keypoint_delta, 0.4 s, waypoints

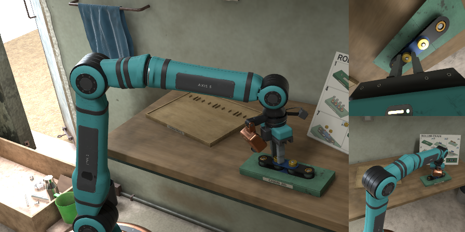R 193 884 1329, 0 100 0, 36 0 -93, 24. Camera 1809, -7 46 88, 99 14 0

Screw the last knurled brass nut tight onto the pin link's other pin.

R500500500514499479484499521
